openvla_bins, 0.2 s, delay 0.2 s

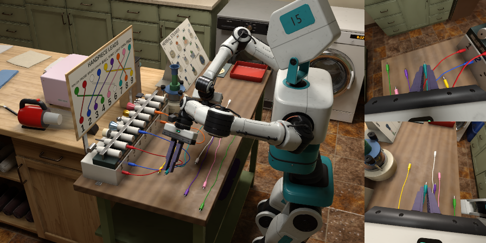R 138 -50 1966, 18 40 90, 94 20 -28, 11. L -52 183 1613, -31 95 6, -86 -31 42, 11. Base. Camera 1119, 0 -84 -55

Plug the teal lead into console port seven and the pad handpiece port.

131 117 118 127 104 115 0 139 112 134 137 149 146 0 128 128 128
